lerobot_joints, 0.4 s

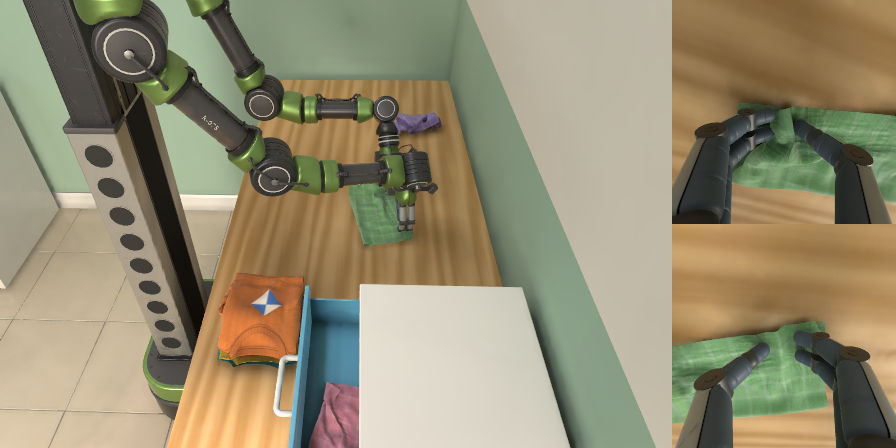R joints -14 29 57 38 -83 91, 609 -23 804, 1 -3 -100, 15 -99 3, 27, tips 0 -25 147, 12 19 147, -12 19 147. L joints -2 15 76 38 -83 101, 572 143 795, -1 2 -100, 20 -98 -2, 19, tips 0 18 143, 12 -18 144, -12 -19 144. Torso joints 663. Base. Camera 472 -1086 1765, -3 74 -67, 100 3 -1
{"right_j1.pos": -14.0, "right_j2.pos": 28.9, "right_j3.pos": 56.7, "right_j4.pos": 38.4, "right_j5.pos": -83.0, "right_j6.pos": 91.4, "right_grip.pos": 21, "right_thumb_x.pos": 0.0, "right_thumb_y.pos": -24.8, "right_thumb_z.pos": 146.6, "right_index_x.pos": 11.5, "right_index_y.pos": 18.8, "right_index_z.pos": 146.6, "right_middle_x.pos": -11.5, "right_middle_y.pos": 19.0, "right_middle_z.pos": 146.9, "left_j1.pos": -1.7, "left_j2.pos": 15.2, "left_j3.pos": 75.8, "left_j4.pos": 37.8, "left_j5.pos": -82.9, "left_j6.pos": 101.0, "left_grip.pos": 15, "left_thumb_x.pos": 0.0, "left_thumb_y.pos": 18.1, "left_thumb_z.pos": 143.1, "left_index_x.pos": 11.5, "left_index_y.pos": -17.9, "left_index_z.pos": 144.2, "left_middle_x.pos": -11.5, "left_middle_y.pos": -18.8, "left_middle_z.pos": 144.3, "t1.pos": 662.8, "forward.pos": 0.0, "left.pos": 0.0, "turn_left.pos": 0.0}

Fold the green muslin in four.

{"right_j1.pos": -13.9, "right_j2.pos": 28.8, "right_j3.pos": 57.9, "right_j4.pos": 38.3, "right_j5.pos": -84.0, "right_j6.pos": 92.1, "right_grip.pos": 14, "right_thumb_x.pos": 0.0, "right_thumb_y.pos": -15.5, "right_thumb_z.pos": 144.7, "right_index_x.pos": 11.5, "right_index_y.pos": 19.0, "right_index_z.pos": 146.5, "right_middle_x.pos": -11.5, "right_middle_y.pos": 18.9, "right_middle_z.pos": 146.1, "left_j1.pos": -0.8, "left_j2.pos": 15.1, "left_j3.pos": 75.8, "left_j4.pos": 38.1, "left_j5.pos": -83.3, "left_j6.pos": 100.1, "left_grip.pos": 18, "left_thumb_x.pos": 0.0, "left_thumb_y.pos": 19.4, "left_thumb_z.pos": 145.3, "left_index_x.pos": 11.5, "left_index_y.pos": -21.6, "left_index_z.pos": 145.7, "left_middle_x.pos": -11.5, "left_middle_y.pos": -20.8, "left_middle_z.pos": 145.3, "t1.pos": 662.8, "forward.pos": 0.3, "left.pos": 0.0, "turn_left.pos": 0.0}
